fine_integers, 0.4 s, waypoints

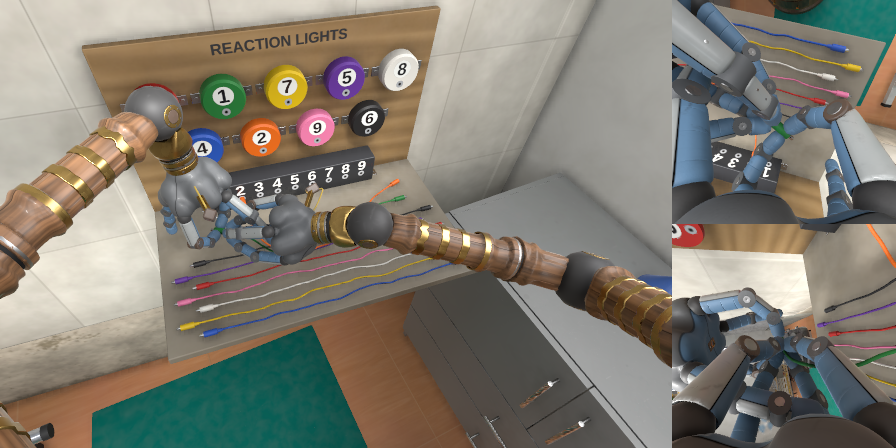R 714 179 173, 48 81 -34, -73 16 -67, 2, tips 0 -10 179, 10 0 179, 0 11 179, -11 1 180. L 733 208 161, -10 -16 -98, -84 55 -1, 7, tips 0 13 162, 116 0 178, 0 -13 161, -115 0 177. Base. Camera 169 184 821, 60 -24 -77, -33 -94 4
71438,17894,17344,-15152,11804,1623,175,0,-1017,17908,1034,18,17941,-39,1119,17923,-1118,55,17975,73300,20846,16068,14109,-26135,1449,681,0,1344,16168,11588,22,17750,-47,-1297,16147,-11539,5,17713,0,0,0

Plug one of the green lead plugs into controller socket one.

71378,17993,17314,-15165,11810,1625,0,0,-136,17409,-262,10,17136,-39,-184,17122,372,40,17168,73241,20795,16144,14120,-26107,1352,628,0,1451,16185,11590,19,17752,-43,-1406,16166,-11602,5,17684,46,4,-6
